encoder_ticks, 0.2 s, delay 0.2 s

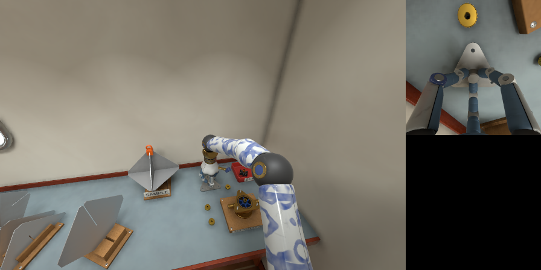R joints -4 49 34 73 -28 66 -100, 582 218 24, 0 -1 -100, -76 65 -1, 21, tips 0 -19 147, 16 10 147, -16 9 148. Torso joints 423. Base. Camera 28 165 668, 83 13 -54, 16 -99 0
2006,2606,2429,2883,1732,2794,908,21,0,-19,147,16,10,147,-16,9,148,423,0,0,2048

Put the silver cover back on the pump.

2005,2608,2429,2884,1731,2791,909,3,0,-8,142,2,1,140,-3,2,140,423,0,0,2048
